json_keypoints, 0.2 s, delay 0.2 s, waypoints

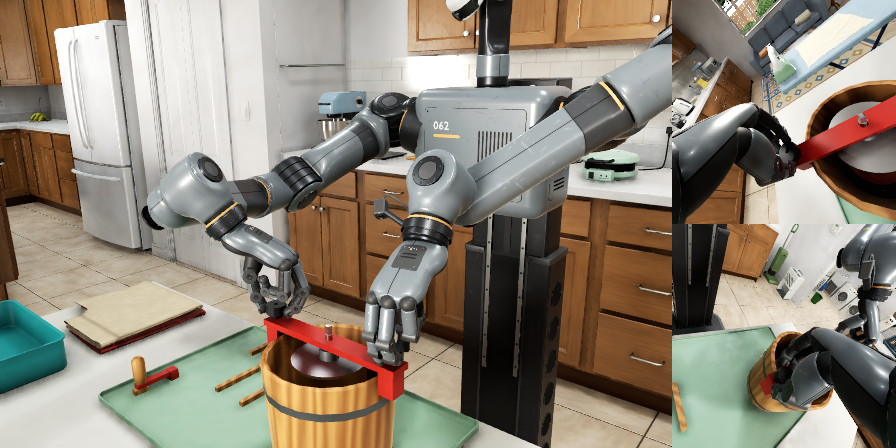R 596 -81 234, 0 -1 -100, -53 85 -1, 27, tips 18 28 123, 26 72 124, 6 70 124, -13 40 65. L 606 148 238, -1 2 -100, -99 -13 0, 22, tips 15 -27 123, 25 -68 124, 6 -62 123, -14 -43 57. Camera 1135 516 576, -73 -63 -26, -65 76 -3
{"right": {"points": [596.4, -79.4, 354.4, 608.3, -100.6, 234.6, 583.7, -61.1, 234.2], "thumb": [17.6, 28.0, 123.0], "index": [25.8, 71.8, 124.0], "middle": [5.6, 70.2, 123.6], "ring": [-13.2, 40.5, 65.1]}, "left": {"points": [606.5, 146.3, 358.3, 585.0, 145.5, 238.4, 626.4, 150.8, 238.2], "thumb": [15.0, -26.9, 123.2], "index": [25.5, -68.5, 124.4], "middle": [5.6, -61.8, 122.7], "ring": [-13.5, -42.6, 56.7]}}

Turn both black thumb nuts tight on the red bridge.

{"right": {"points": [596.2, -81.1, 353.8, 594.2, -95.9, 233.9, 596.2, -67.2, 233.7], "thumb": [17.7, 38.3, 120.4], "index": [25.6, 65.7, 123.5], "middle": [5.6, 63.0, 121.8], "ring": [-13.2, 40.5, 61.1]}, "left": {"points": [606.8, 144.1, 358.3, 594.4, 153.1, 238.5, 618.5, 140.0, 238.2], "thumb": [19.0, -40.3, 120.0], "index": [24.6, -62.0, 123.0], "middle": [5.6, -60.6, 122.2], "ring": [-13.4, -42.8, 56.4]}}
